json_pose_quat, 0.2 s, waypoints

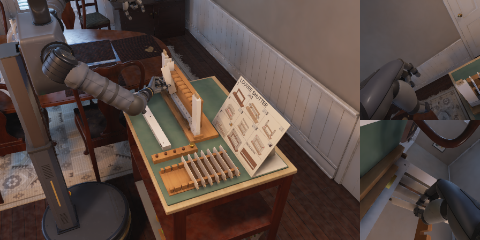R 604 83 146, 100 1 -9, 0 100 6, 0, tips 15 39 124, 16 55 125, 7 45 63, -10 42 56, -22 42 51. L 518 285 493, 35 2 -94, -94 -5 -35, 43, tips 15 -7 124, 15 -86 125, 6 -43 74, -10 -40 66, -22 -39 59. Base. Camera 47 -1435 1191, 30 72 -63, 92 -39 -1
{"right": {"position": [0.604, 0.083, 0.146], "rotation": [0.675, 0.021, 0.737, 0.024], "gripper": 0.000, "thumb": [0.015, 0.039, 0.124], "index": [0.016, 0.055, 0.125], "middle": [0.007, 0.045, 0.063], "ring": [-0.010, 0.042, 0.056], "little": [-0.022, 0.042, 0.051]}, "left": {"position": [0.518, 0.285, 0.493], "rotation": [0.128, -0.715, 0.676, -0.122], "gripper": 0.043, "thumb": [0.015, -0.007, 0.124], "index": [0.015, -0.086, 0.125], "middle": [0.006, -0.043, 0.074], "ring": [-0.010, -0.040, 0.066], "little": [-0.022, -0.039, 0.059]}, "base": [0.000, 0.000, 0.000]}

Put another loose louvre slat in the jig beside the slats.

{"right": {"position": [0.607, 0.083, 0.145], "rotation": [0.660, 0.020, 0.750, 0.023], "thumb": [0.018, 0.051, 0.120], "index": [0.018, 0.044, 0.121], "ring": [-0.010, 0.042, 0.057], "little": [-0.021, 0.041, 0.052]}, "left": {"rotation": [0.127, -0.715, 0.676, -0.121], "gripper": 0.044}}
